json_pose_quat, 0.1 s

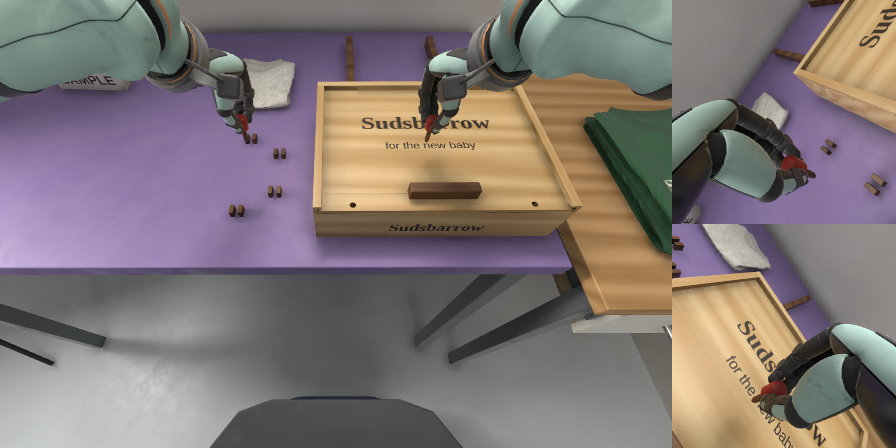R 530 -131 153, 0 0 -100, 97 26 0, 9, tips 13 28 104, 17 50 105, 4 48 105. L 530 128 153, 0 0 -100, -98 20 0, 8, tips 13 -29 104, 18 -50 105, 4 -49 105. Base. Head 0 45. Camera 194 -1 436, 52 0 -86, 0 -100 0
{"right": {"position": [0.530, -0.131, 0.153], "rotation": [0.001, -0.608, -0.794, -0.002], "gripper": 0.009, "thumb": [0.013, 0.028, 0.104], "index": [0.017, 0.050, 0.105], "middle": [0.004, 0.048, 0.105]}, "left": {"position": [0.530, 0.128, 0.153], "rotation": [0.000, -0.631, 0.776, 0.000], "gripper": 0.008, "thumb": [0.013, -0.029, 0.104], "index": [0.018, -0.050, 0.105], "middle": [0.004, -0.049, 0.105]}, "base": [0.000, 0.000, 0.000], "head": [0.000, 0.786]}

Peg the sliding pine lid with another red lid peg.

{"right": {"position": [0.531, -0.131, 0.152], "rotation": [0.001, -0.608, -0.794, -0.001], "gripper": 0.000, "thumb": [0.013, 0.039, 0.100], "index": [0.017, 0.042, 0.102], "middle": [0.004, 0.045, 0.103]}, "left": {"position": [0.530, 0.128, 0.152], "gripper": 0.000, "thumb": [0.016, -0.047, 0.097], "index": [0.017, -0.036, 0.099], "middle": [0.003, -0.043, 0.102]}, "base": [-0.028, -0.046, 0.000], "head": [0.001, 0.785]}
